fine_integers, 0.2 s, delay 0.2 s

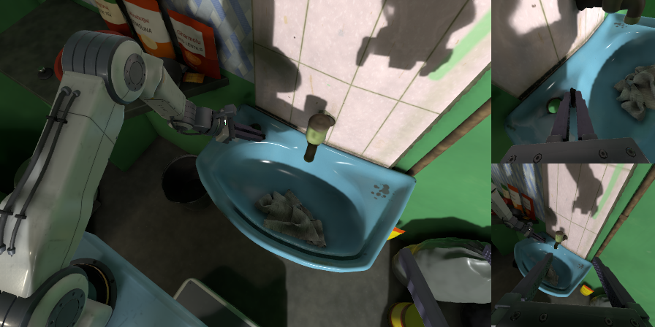R 602 -215 1270, 73 45 -51, 57 -81 10, 80. L 810 187 886, 51 -57 -64, -76 -65 -3, 9. Camera 451 -61 1619, 33 28 -90, 56 -83 -6
60172,-21475,127021,-24130,-8442,-14261,8000,81034,18661,88610,23358,-10875,11139,912

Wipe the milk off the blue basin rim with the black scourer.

60160,-21471,127037,-24131,-8443,-14263,8000,79516,20823,88414,24648,-8668,12178,944
